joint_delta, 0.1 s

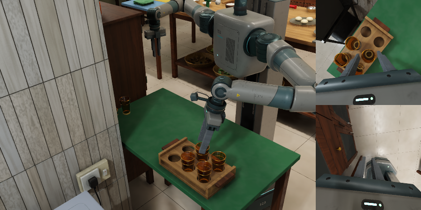R joints 88 106 -84 138 -86 92 -58, 291 -509 868, 0 0 -100, -100 1 0, 22. L joints 78 77 -74 120 86 -80 14, 528 414 864, 23 -13 -96, -48 -88 0, 67. Torso joints 589. Base. Camera 1051 1236 1648, -33 -78 -52, -90 43 -7

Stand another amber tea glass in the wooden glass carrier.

L515498512498516477500500
